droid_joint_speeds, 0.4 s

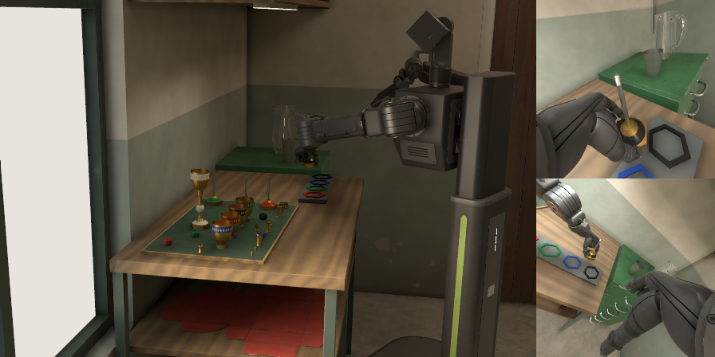R joints 140 88 -121 123 -91 71 -159, 441 -341 1029, 0 0 -100, 97 26 0, 81, tips 13 -10 103, 18 89 104, 3 90 105, -11 90 102, -24 88 86. L joints 76 7 -90 70 45 -49 90, 628 -120 846, 3 -48 -88, -100 -5 0, 31, tips 11 -9 105, 12 -68 105, 5 -38 53, -9 -36 47, -18 -35 43. Torso joints 646. Base. Camera -925 1950 1394, 63 -74 -23, -76 -65 1

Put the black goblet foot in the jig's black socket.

[0.00, 0.00, 0.00, 0.00, 0.00, 0.00, 0.00, 0.00, 0.000, 0.000, 0.000, 0.000, 0.000, 0.000, 0.000, 0.000, 0.000, 0.000, 0.000, 0.000, 0.000, 0.000, 0.000, -0.12, -0.24, -0.01, -0.25, -0.11, 0.07, 0.01, 0.81, 0.003, 0.000, 0.000, 0.000, 0.000, 0.000, 0.000, 0.000, 0.000, 0.000, 0.000, 0.000, 0.000, 0.000, 0.000, 0.000, 0.000, 0.000, 0.000]
